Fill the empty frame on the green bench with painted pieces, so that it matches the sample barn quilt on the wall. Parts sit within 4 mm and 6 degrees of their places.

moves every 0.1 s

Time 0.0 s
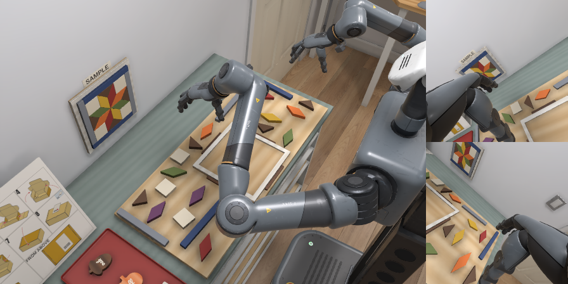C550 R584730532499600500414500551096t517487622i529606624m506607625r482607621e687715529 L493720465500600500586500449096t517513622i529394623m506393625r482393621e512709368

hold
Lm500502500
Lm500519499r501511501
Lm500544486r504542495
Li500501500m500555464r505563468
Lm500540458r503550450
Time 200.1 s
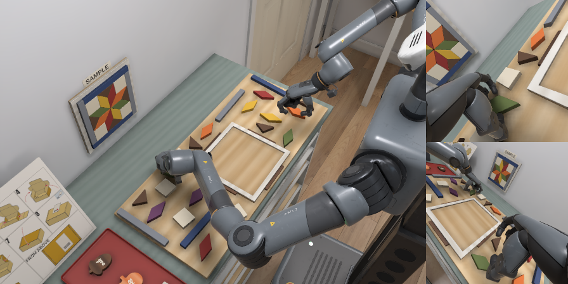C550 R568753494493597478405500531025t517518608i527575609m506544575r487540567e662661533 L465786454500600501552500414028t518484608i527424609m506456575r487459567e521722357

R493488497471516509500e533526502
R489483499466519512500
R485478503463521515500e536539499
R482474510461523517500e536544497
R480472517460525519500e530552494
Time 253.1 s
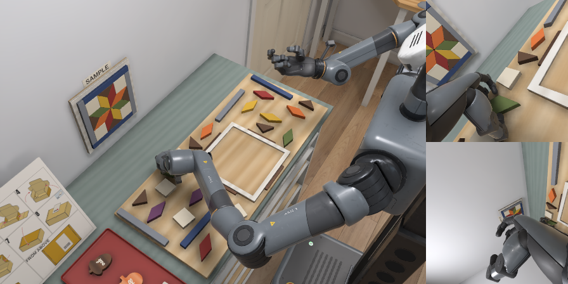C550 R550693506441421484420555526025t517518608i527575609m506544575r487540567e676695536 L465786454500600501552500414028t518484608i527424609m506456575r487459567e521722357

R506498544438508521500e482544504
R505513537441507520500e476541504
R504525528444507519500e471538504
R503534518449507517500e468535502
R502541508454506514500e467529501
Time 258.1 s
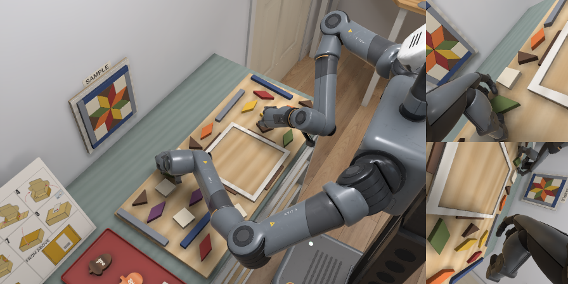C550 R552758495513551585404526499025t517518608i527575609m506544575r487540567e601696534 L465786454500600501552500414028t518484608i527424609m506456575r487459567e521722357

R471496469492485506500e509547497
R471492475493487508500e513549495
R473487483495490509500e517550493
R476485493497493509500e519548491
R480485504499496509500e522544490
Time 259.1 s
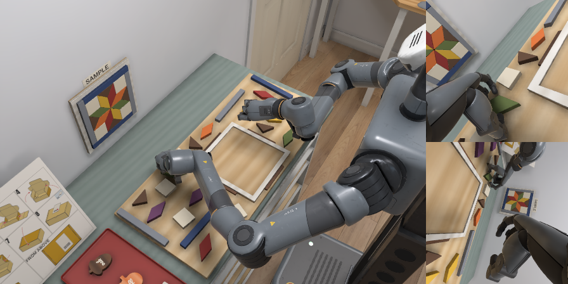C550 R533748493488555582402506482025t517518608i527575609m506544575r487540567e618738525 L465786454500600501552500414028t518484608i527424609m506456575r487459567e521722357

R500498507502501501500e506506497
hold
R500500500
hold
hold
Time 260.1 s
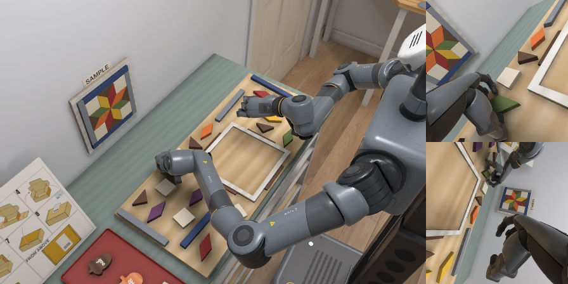C550 R532746497484552584402503480025t517518608i527575609m506544575r487540567e621740525 L465786454500600501552500414028t518484608i527424609m506456575r487459567e521722357

R495492510504493504500e515501505
R494490512506492505500e519501505
R494486514509491506500e522501505
R495483515512489507500e526500506
R496480516514487508500e530499507
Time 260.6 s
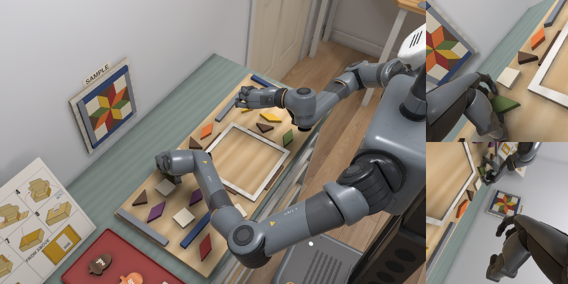C550 R528739504465536587407498463025t517518608i527575609m506544575r487540567e631740527 L465786454500600501552500414028t518484608i527424609m506456575r487459567e521722357

R498478516518486508500e533498506
R502476517522486507500e536495506
R507474517527486506500e541491506
R514474518534486504500e547486506
R520473520544487502500e553478507
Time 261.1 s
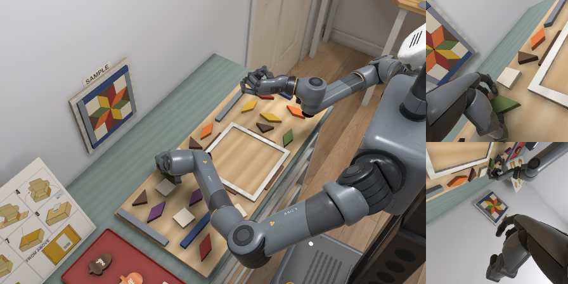C550 R531724513441489580419515443025t517518608i527575609m506544575r487540567e652736530 L465786454500600501552500414028t518484608i527424609m506456575r487459567e521722357

R525469521553489499500e554469506
R526466516560492497500e550464504
R524468507564493495500e543461502
R520474495566492493500e535458501
R517484484568491491500e528456500
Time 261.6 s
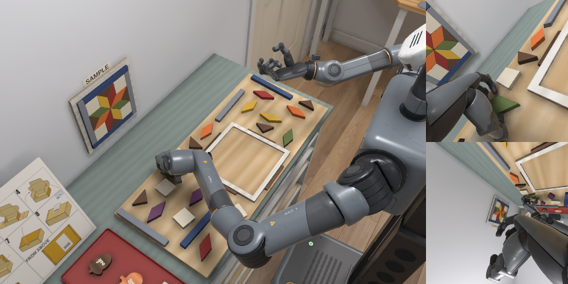C550 R543706515426435517433572484025t517518608i527575609m506544575r487540567e677716532 L465786455500600501551500414028t518484608i527424609m506456575r487459567e521722357

R514497475569488489500e520456499
R513510469568485487500e514455499
R513522467567482486500e507454500
R515532468565479486500e501454500 Le499499501
R517540473563477485500e495457500 Le499499500
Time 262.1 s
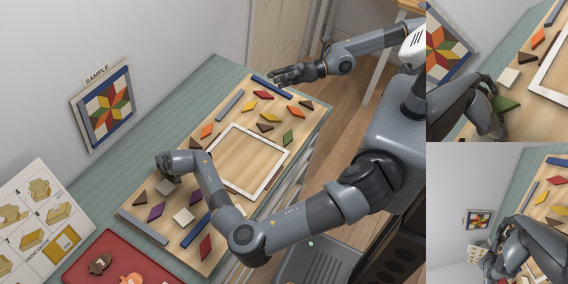C550 R551718496424492435445560557025t517518608i527575609m506544575r487540567e683691532 L465786454500600501552500414028t518484608i527424609m506456575r487459567e521721357

R519544478559475485500e490460501
R520543484556473486500e483463501
R520541491552473487500e479466502
R519537496548473487500
R517531501543474489500
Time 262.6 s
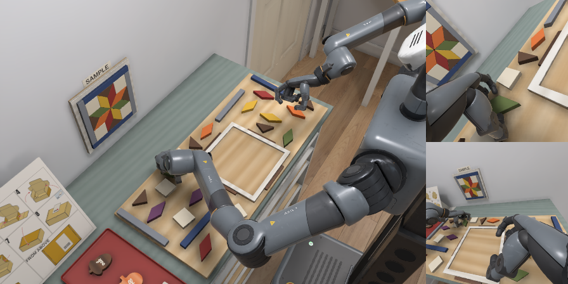C550 R562743490467575442422513562025t517518608i527575609m506544575r487540567e675672533 L465786454500600501552501414028t518484608i527424609m506456575r487459567e521721357

R515525503538475490500e477482502
R512520504534477491500e479486502
R510516504531478492500e477488502
R505510504526481495500e479490501
R502507504520485496500e483493501
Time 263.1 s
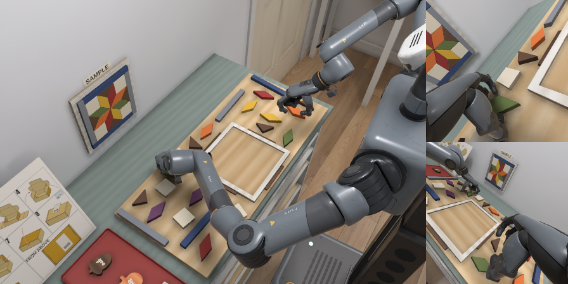C550 R568753494494599486405499530025t517518608i527575609m506544575r487540567e663665534 L465786454500600501552500414028t518484608i527424609m506456575r487459567e521721357

R501505503516488497500e486496501
R501503502512491498500e490497501
R501502501508494498500
R500501501504497499500
hold
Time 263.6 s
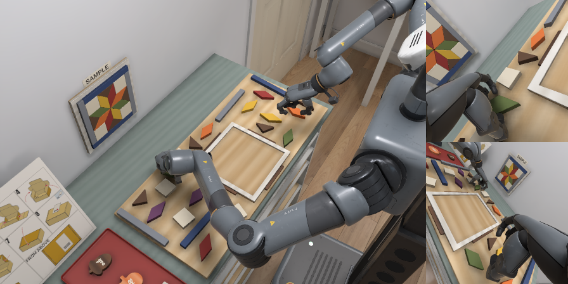C550 R569754496499600502402498518025t517518608i527575609m506544575r487540567e658663534 L465786454500600501552500414028t518484608i527424609m506456575r487459567e521721357

hold
R501506500
R501515499e485494499
R500526499e471490498
R499533500e461490497
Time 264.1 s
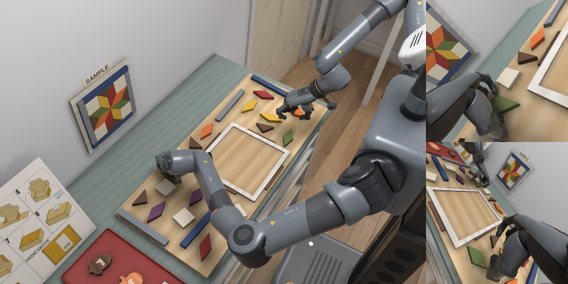C550 R569762495499600501402498518025t517518608i527575609m506544575r487540567e651661534 L465786454500600501552500414028t518484608i527424609m506456575r487459567e521722357

R500533500e461495497
R500528500
R500519499
R501511499
R501504500500500500500
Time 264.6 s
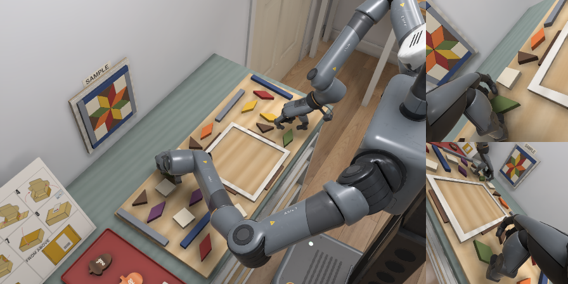C550 R569774495499600501402499518025t517518608i527575609m506544575r487540567e637662533 L465786454500600501552500414028t518484608i527424609m506456575r487459567e521721357

hold
hold
hold
hold
R500493500
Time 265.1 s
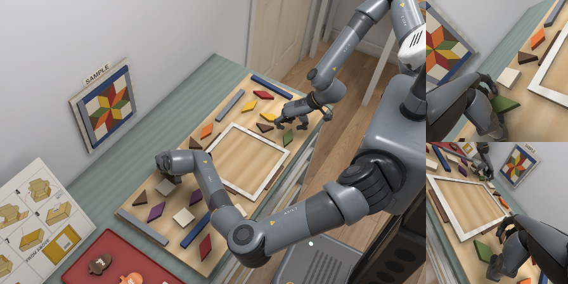C550 R569773495499600501402499518025t517518608i527575609m506544575r487540567e637662533 L465786454500600501552500414028t518484608i527424609m506456575r487459567e521721357

R500485500
R500475501
R501468501
R500467500e531493497
R500472500e528499499
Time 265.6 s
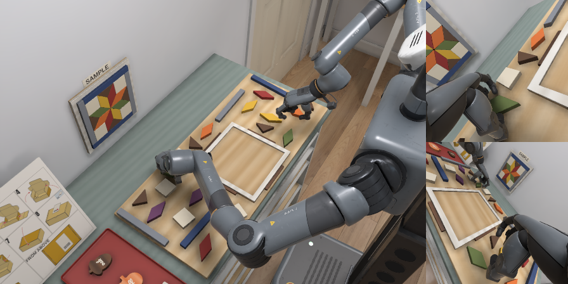C550 R569759495498600501402498518025t517518608i527575609m506544575r487540567e649657532 L465786454500600501551500414028t518484608i527424609m506456575r487459567e521721357

R500481500e519501499
R500489500
R500496499
hold
hold
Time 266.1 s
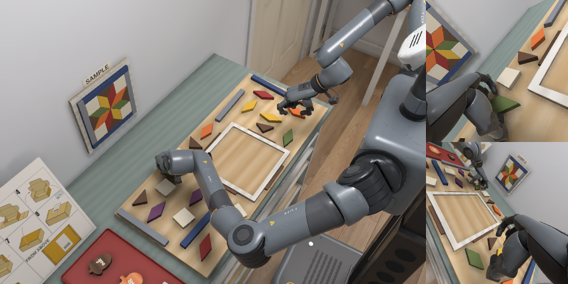C550 R569754495499600501402499518025t517518608i527575609m506544575r487540567e655657531 L465786454500600501552500414028t518484608i527424609m506456575r487459567e521722357

hold
hold
R499499499498502501500
R499498497494504502500
R498497495489506503500e509503501
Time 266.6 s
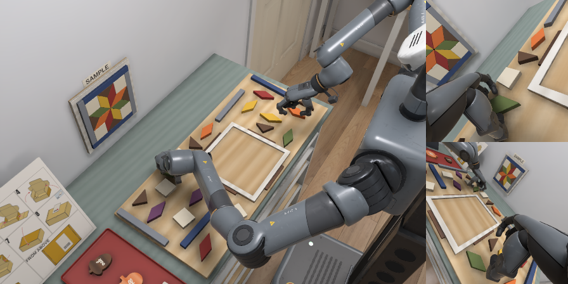C550 R568754494497600495402498522025t517518608i527575609m506544575r487540567e656658532 L465786454500600501552500414028t518484608i527424609m506456575r487459567e521722357

R497495493484509504500e511503500
R495491491479511505500e515507501
R493487489474513507500e518509501
R489482488469516509500e519511502
R486476487464518510500e520515502
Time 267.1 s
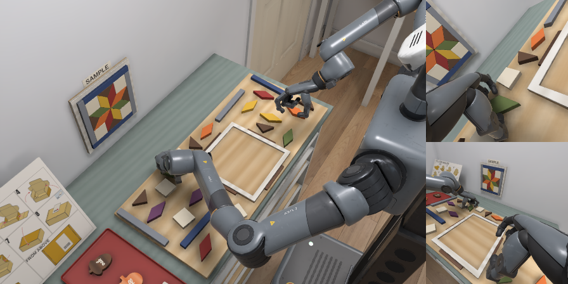C550 R563747487478586454411501545025t517518608i527575609m506544575r487540567e664661532 L465786454500600501552500414028t518484608i527424609m506456575r487459567e521721357

R483469489460519511500e522519503
R481460492455519514500e521523502
R481453497450520516500e520526503
R481447504446519517500e518531504
R483443513443518518500e516535505
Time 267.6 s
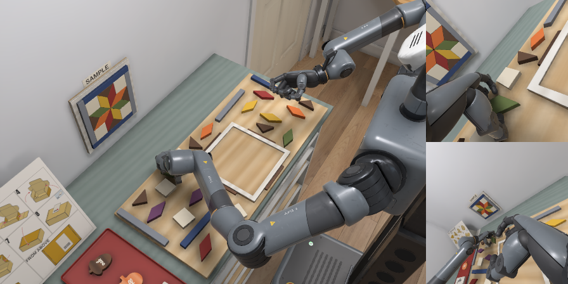C550 R552720485439511421426529561025t517518608i527575609m506544575r487540567e674674533 L465786454500600501551500414028t518484608i527424609m506456575r487459567e521722357

R487442520440516519500e510538505
R492448532438516520500e505542505
R498455540437514521500e501545504
R502467545436511522500e495545505 Le500501501
R505482546437509522500e488544505
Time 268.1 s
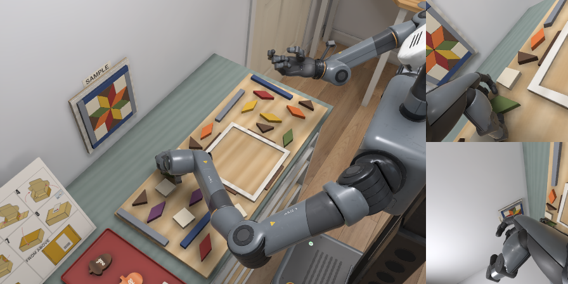C550 R550693506441421482420554527025t517518608i527575609m506544575r487540567e676695536 L465786454500600501552500414028t518484608i527424609m506456575r487459567e521722357

R506498544439508521500e482543504
R506513538441507520500e477542503
R505525529444507518500e473538503
R504534519449506516500e469533501
R502540508454506514500e466529501
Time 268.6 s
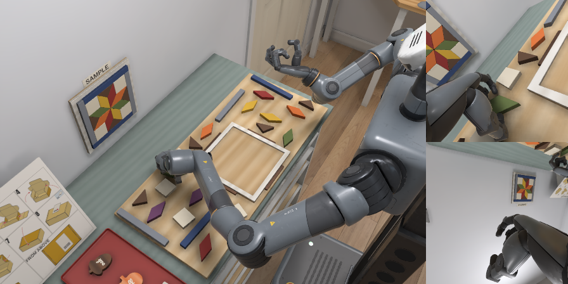C550 R554702524470428563406533493025t517518608i527575609m506544575r487540567e664714538 L465786454500600501552500414028t518484608i527424609m506456575r487459567e521722357

R502543499458506512500e465526499
R502543491463506510500e465521499
R503540486469506508500e465516498
R504536483475506505500e467513497
R506531481479506504500e470510497
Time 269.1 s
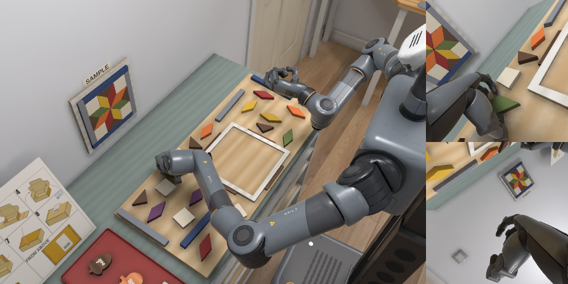C550 R556727519489480597401507491025t517518608i527575609m506544575r487540567e646725538 L465786454500600501552500414028t518484608i527424609m506456575r487459567e521722357

R506526481483505503500e472507497
R506521483487505502500e476505497
R506516487490504501500e481503497
R505511490493503501500e486502498
R504507492495502501500e490502498
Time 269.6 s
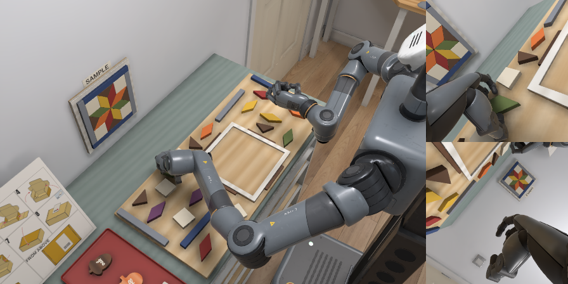C550 R559737511497499600400502497025t517518608i527575609m506544575r487540567e634727536 L465786454500600501552500414028t518484608i527424609m506456575r487459567e521722357

R502504495e494501498
R501502498e497500499
hold
hold
hold
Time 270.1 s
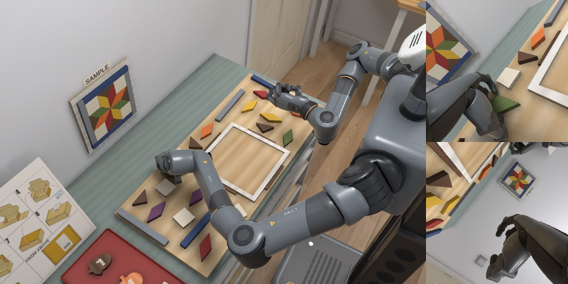C550 R560738511497500600400502497025t517518608i527575609m506544575r487540567e632727536 L465786454500600501552500414028t518484608i527424609m506456575r487459567e521722357

hold
R498501499498500500500e497498501
R494504497495499499500e492494502
R490508494492497498500e486489503
R488511492490497497500e482484504
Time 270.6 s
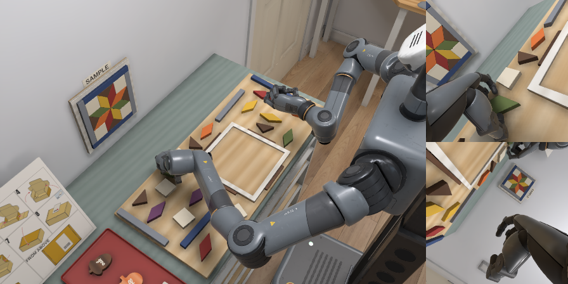C550 R557741509495509599400503495025t517518608i527575609m506544575r487540567e629725537 L465786454500600501552500414028t518484608i527424609m506456575r487459567e521722357

R488513491488498496500e478480504
R489515490487499494500e474474504
R493516490486500493500e474469504
R497516492487502492500e474464503
R502516496488505492500e476463501
